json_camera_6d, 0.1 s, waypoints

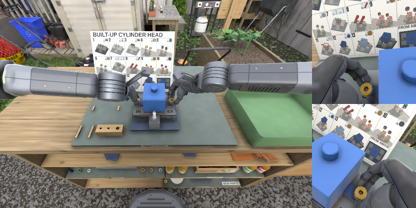R 73 -17 556, -32 69 65, -18 -72 67, 25, tips 16 26 124, 24 66 125, 6 66 125, -9 40 58, -22 40 52. L -84 -16 554, 32 54 78, 41 67 -62, 27, tips 15 -26 125, 25 -68 126, 6 -67 125, -10 -41 60, -22 -40 55. Base. Head 0 45. Camera 495, 0 -68 -73
{"right": {"position": [0.073, -0.017, 0.556], "rotation": [-0.930, -0.103, -0.353, -0.176, -0.718, 0.673], "gripper": 0.025, "thumb": [0.016, 0.026, 0.124], "index": [0.024, 0.066, 0.125], "middle": [0.006, 0.066, 0.125], "ring": [-0.009, 0.040, 0.058], "little": [-0.022, 0.040, 0.052]}, "left": {"position": [-0.084, -0.016, 0.554], "rotation": [0.856, -0.517, 0.007, 0.409, 0.668, -0.622], "gripper": 0.027, "thumb": [0.015, -0.026, 0.125], "index": [0.025, -0.068, 0.126], "middle": [0.006, -0.067, 0.125], "ring": [-0.010, -0.041, 0.060], "little": [-0.022, -0.040, 0.055]}, "base": [0.000, 0.000, 0.000], "head": [0.000, 0.787]}

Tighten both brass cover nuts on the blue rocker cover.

{"right": {"position": [0.072, -0.017, 0.556], "rotation": [-0.845, 0.081, -0.528, -0.446, -0.651, 0.614], "gripper": 0.025, "thumb": [0.015, 0.027, 0.124], "index": [0.024, 0.067, 0.125], "middle": [0.006, 0.067, 0.125], "ring": [-0.009, 0.040, 0.061], "little": [-0.021, 0.040, 0.053]}, "left": {"position": [-0.084, -0.016, 0.555], "rotation": [0.713, -0.682, 0.163, 0.650, 0.555, -0.519], "gripper": 0.026, "thumb": [0.015, -0.026, 0.125], "index": [0.024, -0.067, 0.126], "middle": [0.006, -0.066, 0.125], "ring": [-0.010, -0.041, 0.062], "little": [-0.021, -0.039, 0.056]}, "base": [0.000, 0.000, 0.000], "head": [0.010, 0.787]}
